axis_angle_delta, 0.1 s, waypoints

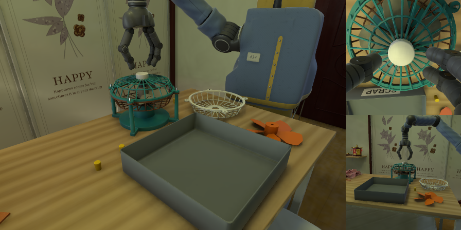R 714 -297 229, -2 0 -100, -96 28 2, 59, tips 0 -41 177, 15 40 178, -15 40 178. Base. Camera 1295 236 384, -75 -51 -43, -56 83 -1

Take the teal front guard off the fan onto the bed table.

position: 0.5 -0.1 0.0; rotation: -0.01 -0.71 -0.71 0.9; gripper: 5.9; thumb: 0.0 0.0 0.0; index: 0.0 0.0 0.0; middle: 0.0 0.0 0.0
base: 0.0 0.0 0.0
